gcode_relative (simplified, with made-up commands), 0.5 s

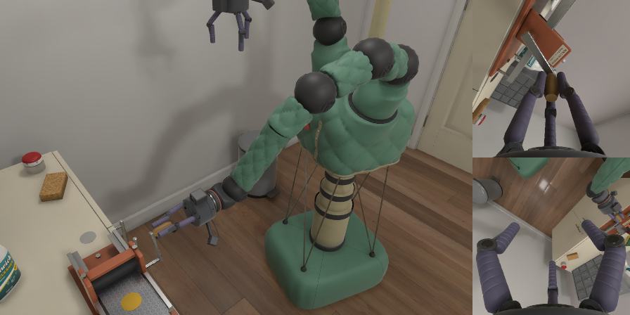R 493 42 443, 0 0 -100, 0 100 0, 102. L 796 322 101, 95 33 0, -31 88 35, 22. Camera 830 969 782, -28 -75 -59, -94 35 -1

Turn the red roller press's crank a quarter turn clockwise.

T1 G91 G1 X0.0 Y-0.1 Z0.0 A0.0 B0.0 C0.0 S102.0
T2 G91 G1 X6.4 Y-19.2 Z-14.3 A19.0 B6.2 C1.0 S0.0
